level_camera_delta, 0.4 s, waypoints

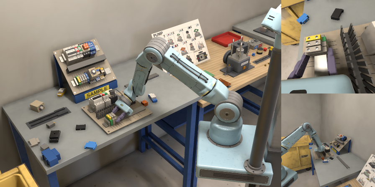R -175 1053 1392, -67 53 -51, -60 1 80, 50. Base. Camera 1089, -2 55 83, 100 3 0

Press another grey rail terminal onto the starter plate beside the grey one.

R499499501500500500511 B500500500
